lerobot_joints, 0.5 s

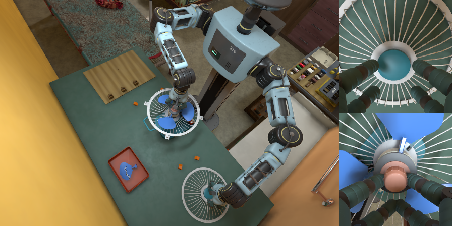R joints 102 7 -96 85 102 -87 128, 442 47 244, 0 -1 -100, 63 -78 1, 19, tips 18 -17 130, 19 18 131, -19 5 130, -19 -4 130. L joints 82 58 -96 57 94 -76 -137, 533 493 103, 0 0 -100, 72 70 0, 38, tips 19 27 131, 19 -27 131, -19 -27 131, -19 27 131. Torso joints 717. Base. Camera 776 299 971, -34 -28 -89, -79 60 11
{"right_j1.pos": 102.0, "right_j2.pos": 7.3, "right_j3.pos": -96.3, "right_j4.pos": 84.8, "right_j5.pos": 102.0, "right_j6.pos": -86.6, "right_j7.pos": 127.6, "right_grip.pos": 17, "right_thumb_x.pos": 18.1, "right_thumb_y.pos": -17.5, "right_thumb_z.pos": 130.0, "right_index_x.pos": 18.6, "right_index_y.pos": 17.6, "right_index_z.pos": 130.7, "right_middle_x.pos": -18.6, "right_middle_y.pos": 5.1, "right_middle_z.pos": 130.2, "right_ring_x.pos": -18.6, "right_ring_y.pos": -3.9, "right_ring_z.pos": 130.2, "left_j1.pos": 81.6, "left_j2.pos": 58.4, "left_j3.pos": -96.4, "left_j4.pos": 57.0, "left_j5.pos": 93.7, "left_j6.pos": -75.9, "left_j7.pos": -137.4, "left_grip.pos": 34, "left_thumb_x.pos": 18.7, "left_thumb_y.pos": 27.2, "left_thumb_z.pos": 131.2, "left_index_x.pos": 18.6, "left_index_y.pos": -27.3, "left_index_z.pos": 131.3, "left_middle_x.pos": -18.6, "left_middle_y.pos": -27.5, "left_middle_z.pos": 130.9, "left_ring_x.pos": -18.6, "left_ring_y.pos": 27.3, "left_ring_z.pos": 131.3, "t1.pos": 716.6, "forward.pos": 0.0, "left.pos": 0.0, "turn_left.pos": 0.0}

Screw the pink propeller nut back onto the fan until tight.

{"right_j1.pos": 103.8, "right_j2.pos": 5.5, "right_j3.pos": -98.0, "right_j4.pos": 84.2, "right_j5.pos": 104.1, "right_j6.pos": -84.9, "right_j7.pos": 165.5, "right_grip.pos": 4, "right_thumb_x.pos": 18.4, "right_thumb_y.pos": 14.5, "right_thumb_z.pos": 111.3, "right_index_x.pos": 18.6, "right_index_y.pos": -27.4, "right_index_z.pos": 97.1, "right_middle_x.pos": -18.6, "right_middle_y.pos": -34.4, "right_middle_z.pos": 93.6, "right_ring_x.pos": -18.6, "right_ring_y.pos": 35.5, "right_ring_z.pos": 92.7, "left_j1.pos": 81.7, "left_j2.pos": 58.5, "left_j3.pos": -96.5, "left_j4.pos": 57.3, "left_j5.pos": 93.6, "left_j6.pos": -75.9, "left_j7.pos": -137.2, "left_grip.pos": 34, "left_thumb_x.pos": 18.8, "left_thumb_y.pos": 27.6, "left_thumb_z.pos": 131.5, "left_index_x.pos": 18.6, "left_index_y.pos": -27.6, "left_index_z.pos": 131.6, "left_middle_x.pos": -18.6, "left_middle_y.pos": -28.1, "left_middle_z.pos": 131.3, "left_ring_x.pos": -18.6, "left_ring_y.pos": 28.1, "left_ring_z.pos": 131.3, "t1.pos": 716.3, "forward.pos": -0.1, "left.pos": 0.1, "turn_left.pos": 0.0}
